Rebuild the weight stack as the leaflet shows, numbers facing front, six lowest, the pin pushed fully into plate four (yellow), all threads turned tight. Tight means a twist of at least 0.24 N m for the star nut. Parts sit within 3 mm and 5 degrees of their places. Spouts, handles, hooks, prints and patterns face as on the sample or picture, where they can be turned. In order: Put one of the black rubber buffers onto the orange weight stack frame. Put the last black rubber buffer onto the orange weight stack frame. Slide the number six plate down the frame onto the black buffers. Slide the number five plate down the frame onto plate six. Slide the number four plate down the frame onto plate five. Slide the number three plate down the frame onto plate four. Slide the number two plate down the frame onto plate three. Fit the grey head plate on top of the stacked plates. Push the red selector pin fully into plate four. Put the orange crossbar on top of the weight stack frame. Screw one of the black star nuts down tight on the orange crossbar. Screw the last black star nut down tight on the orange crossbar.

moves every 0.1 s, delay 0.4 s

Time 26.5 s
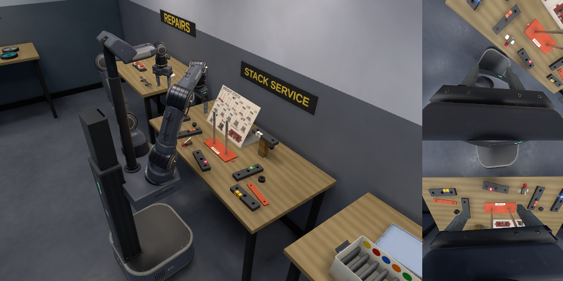C535 R483692599500600500438500579110e466636522 L428687657500600500592500460062e357637627

B502531500
B502534500
B502537500
B502540500
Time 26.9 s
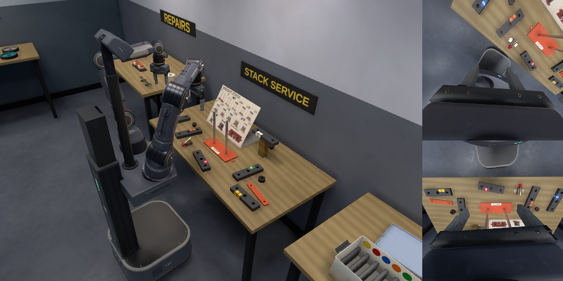C535 R478692606500600500438500579110e461636529 L423687665500600500592500460062e352637633

B502544500
B502546500
B503550500
B503551500
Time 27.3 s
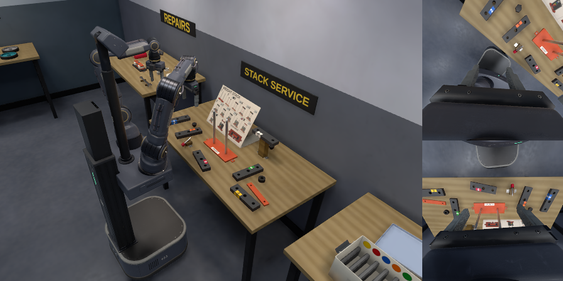C535 R469692618500600500438500579110e453636540 L414687677500600500592500460062e344638645

B503555499
B503557499
B503560500
B503562500
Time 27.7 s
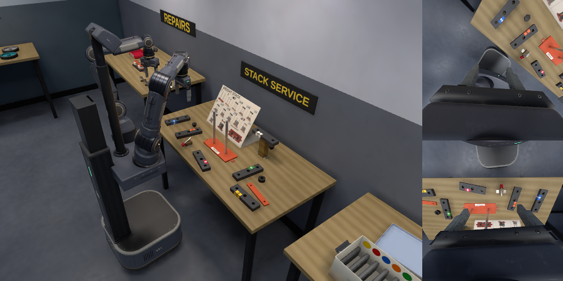C535 R458692634500600500438500579110e442636556 L403687693500600500592500460062e333638661

B504564500
B504567500
B504569500
B504569500
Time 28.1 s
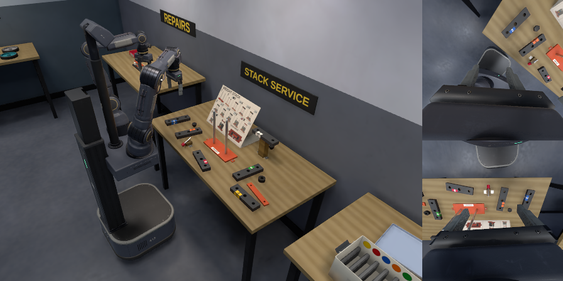C535 R442692657500600500439500579110e425636581 L387687716500600500592500460062e315638686

B504572500
B504573500
B504575500
B504575500
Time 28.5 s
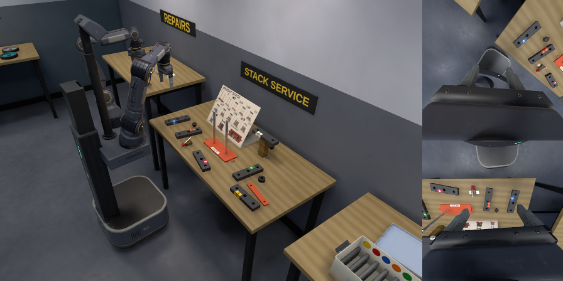C535 R427692678500600500439500579110e413636598 L373687737500600500592500460062e303638703

B504576499
B504576499
B504578500
B504580500
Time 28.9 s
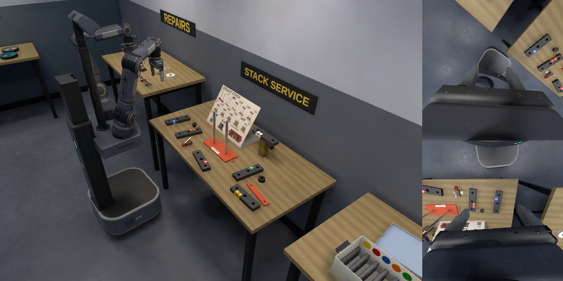C535 R410692703500600500439500579110e395636624 L355687762500600500592500460062e286638728

B504580500
B504578500
B505578500
B505579499
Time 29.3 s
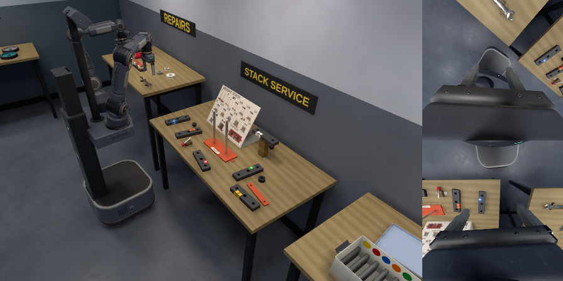C535 R389692733500600500439500579110e371636657 L334687792500600500592500460062e262638762

B504578500
B504579500
B504579500
B505578500
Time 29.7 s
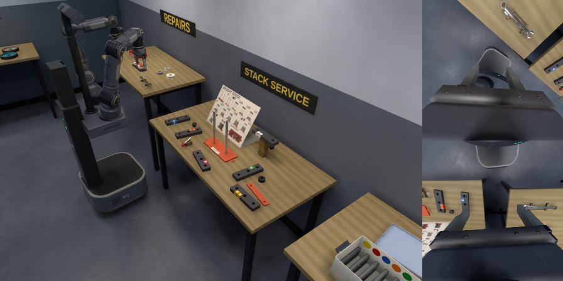C535 R372692757500600500439500579110e357636678 L317687816500600500592500460062e248638783

B504576500
B504575499
B504573499
B504571500
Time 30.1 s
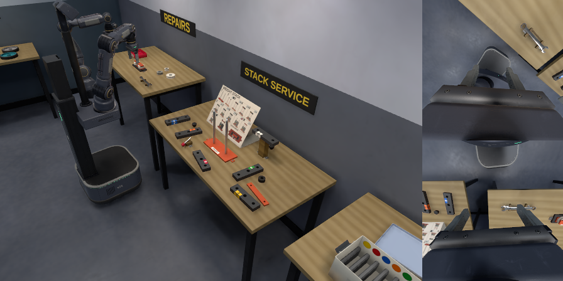C535 R353692784500600500439500579110e338636705 L298687843500600500592500460062e229638810

B504571500
B504569500
B504567500
B503565500
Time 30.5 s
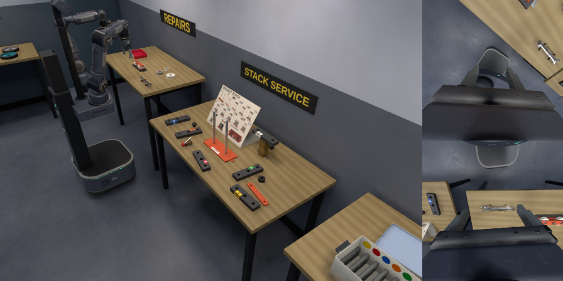C535 R335692810500600500439500579110e320636731 L281687869500600500592500460062e211638836

B503562500
B503560500
B504560500
B503557500
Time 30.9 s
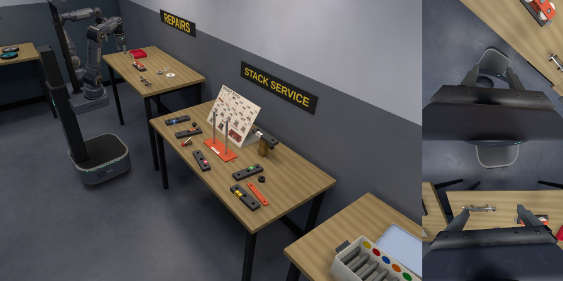C535 R319692835500600500439500579110e303636755 L264687894500600499592500460062e194638861

B503554500
B503551500
B503548500
B502546499
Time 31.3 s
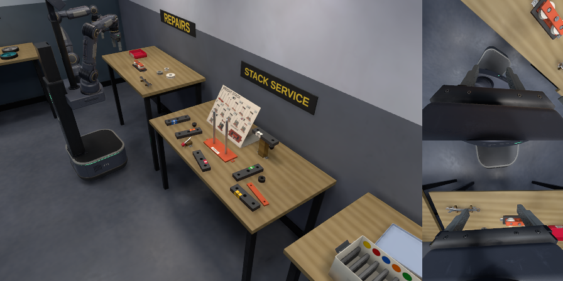C535 R304692855500600500439500579110e289636776 L250687914500600500592500460062e180638882

B502542499
B502539500
B502536500
B502533500
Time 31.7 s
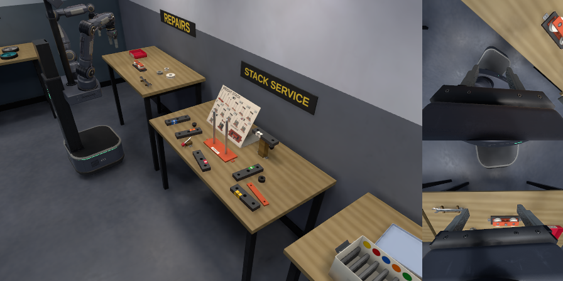C535 R292692873500600500439500579110e276636795 L238687932500600500592500460062e167638900

B502530500
B501527500
B501524500
B501520500
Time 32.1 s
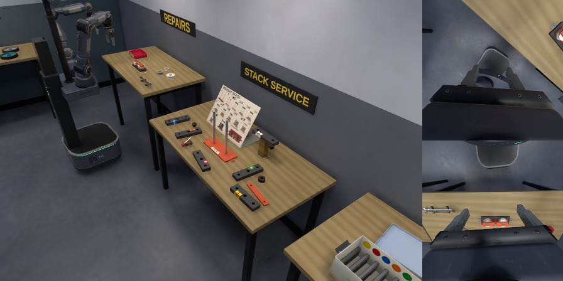C535 R283692886500600500439500579110e267636808 L228687945500600500592500460062e158638914

B501516500
B501513500
B501509500
B500505500
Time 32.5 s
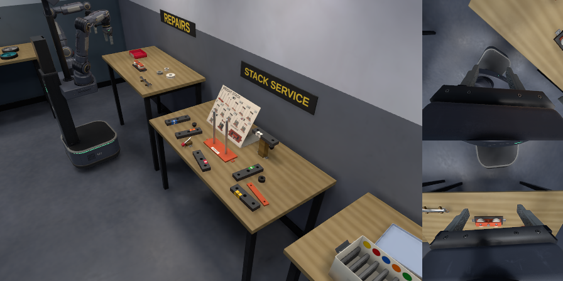C535 R276692895500600500439500579110e260636818 L222687954500600500592500460062e151638923

B500503500
B500505500
B501510500
B502517501
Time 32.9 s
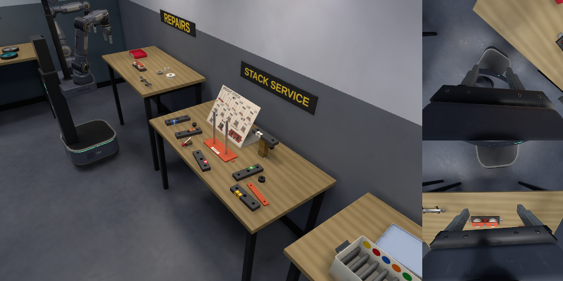C535 R274692899500600500439500579110e257636823 L219687958500600499592500460062e148638928

B503525502
B504532502
B505539502
B506545502
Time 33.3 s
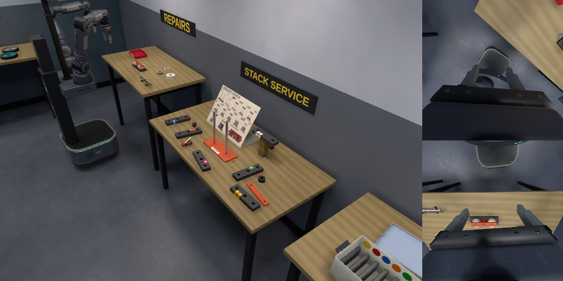C535 R273692901500600500439500579110e255636824 L218687960500600500592500460062e147638930

B506550502
B507555502
B507560503
B508564503
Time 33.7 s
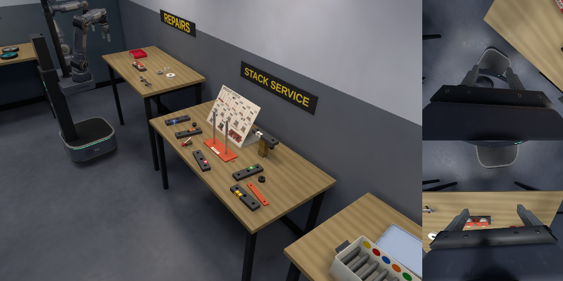C535 R265692914500600500438500579110e249636836 L210687973500600500592500460062e140638941

B508569504
B508569504
B508574504
B509575503
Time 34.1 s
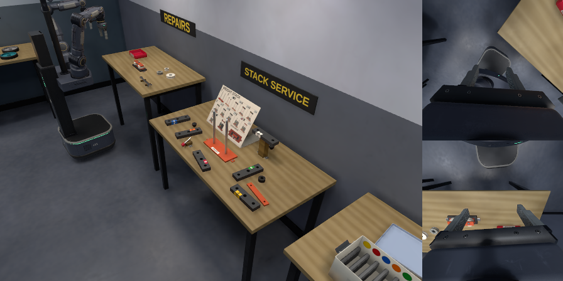C535 R252692935500600500438500578110e237636856 L197687994500600500592500461062e127638960

B509575503
B509575504
B509574504
B509573504
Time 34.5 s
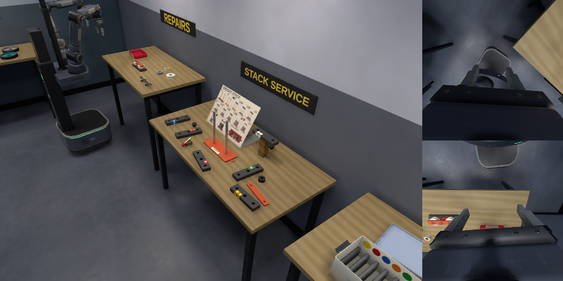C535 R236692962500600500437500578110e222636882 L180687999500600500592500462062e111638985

B508569503
B508567503
B507562503
B507559503
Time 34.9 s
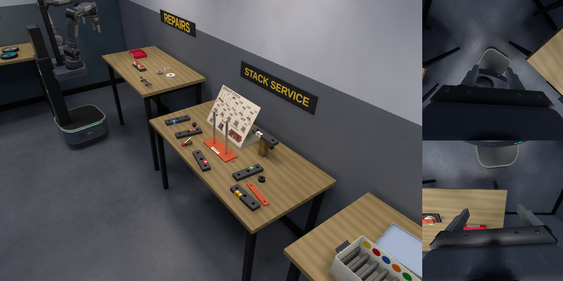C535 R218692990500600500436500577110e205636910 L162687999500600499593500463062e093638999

B506553503
B506549503
B505543502
B505537501
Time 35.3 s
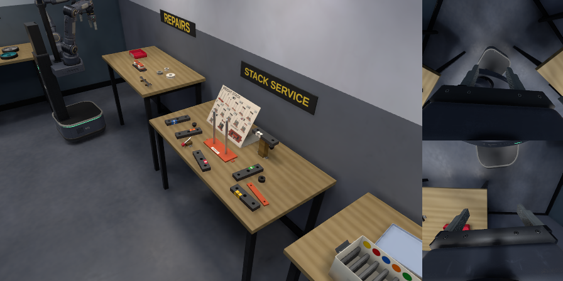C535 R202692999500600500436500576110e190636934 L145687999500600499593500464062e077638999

B504530501
B503523501
B502516501
B501508501
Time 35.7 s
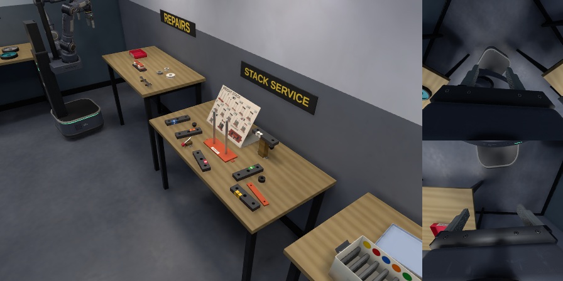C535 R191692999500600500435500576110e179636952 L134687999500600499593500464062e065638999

hold
B500501500
hold
B500503500
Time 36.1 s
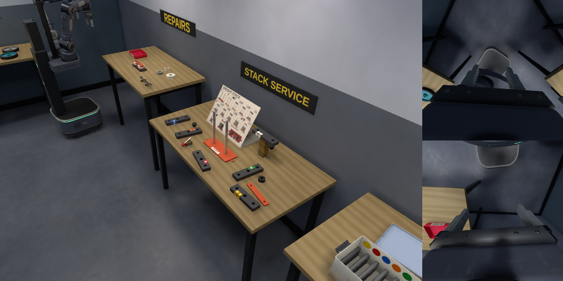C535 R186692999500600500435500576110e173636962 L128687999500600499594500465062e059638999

B500504500
B500505500
B501506500
B501506501
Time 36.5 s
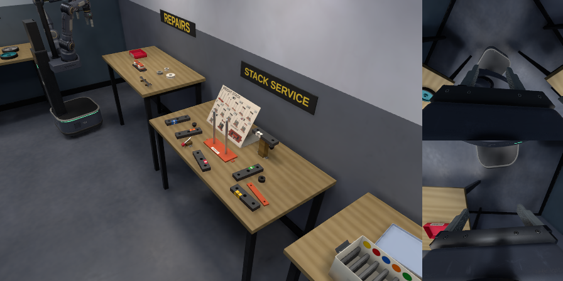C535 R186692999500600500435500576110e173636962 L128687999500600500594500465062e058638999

B501507501
B501508500
B501509500
B501509500
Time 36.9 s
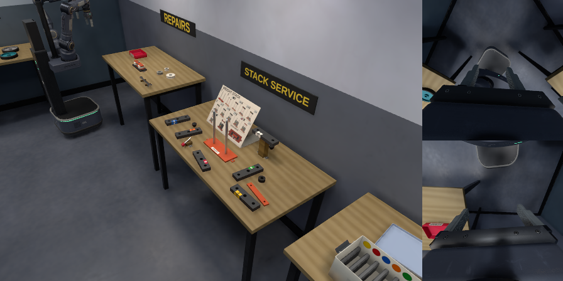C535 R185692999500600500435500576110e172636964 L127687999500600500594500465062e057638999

B501509501
B501510501
B501511501
B501511500
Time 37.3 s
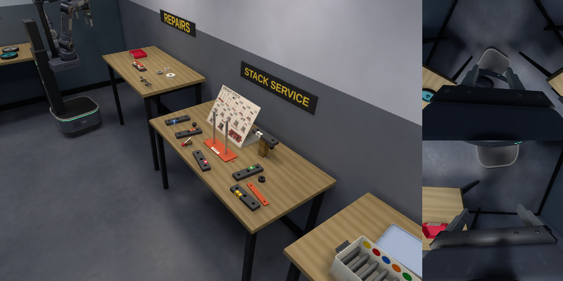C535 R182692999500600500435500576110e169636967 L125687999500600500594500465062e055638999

B502511500
B502511500
B501510501
B501511501
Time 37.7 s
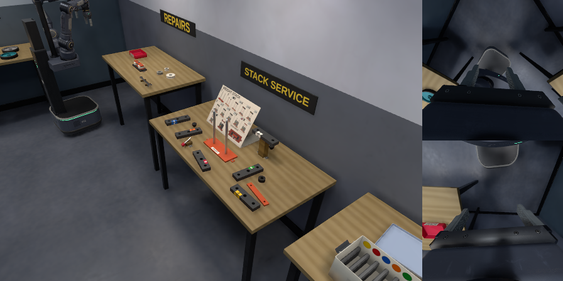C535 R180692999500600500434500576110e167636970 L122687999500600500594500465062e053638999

B501511501
B502511500
B501510500
B501510500
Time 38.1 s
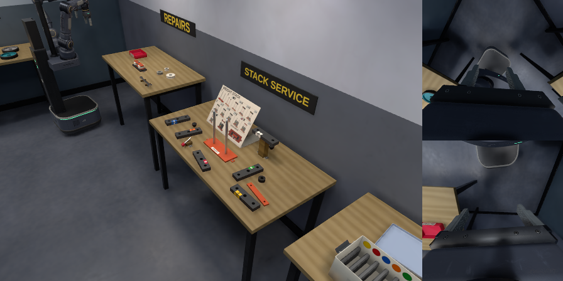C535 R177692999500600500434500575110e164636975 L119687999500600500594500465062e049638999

B501510501
B501509501
B501508501
B501508500
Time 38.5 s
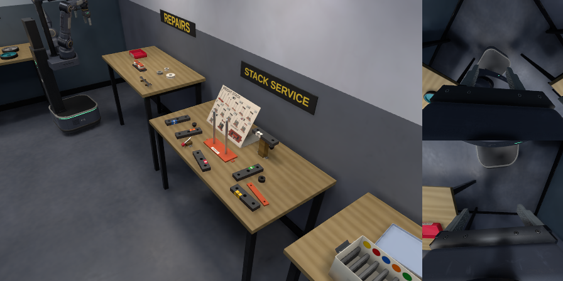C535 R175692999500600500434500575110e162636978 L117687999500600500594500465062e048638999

B501507500
B501506500
B501505500
B501504500
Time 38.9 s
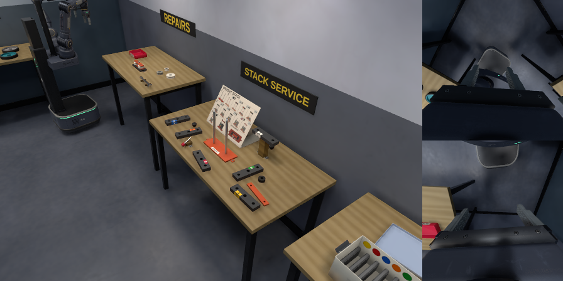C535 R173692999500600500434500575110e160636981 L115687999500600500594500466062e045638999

B500504500
hold
B500502500
hold
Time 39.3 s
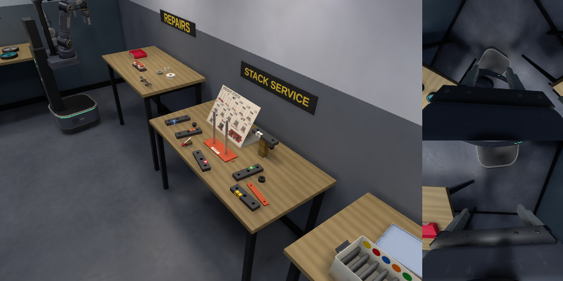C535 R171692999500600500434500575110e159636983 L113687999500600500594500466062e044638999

hold
hold
hold
hold
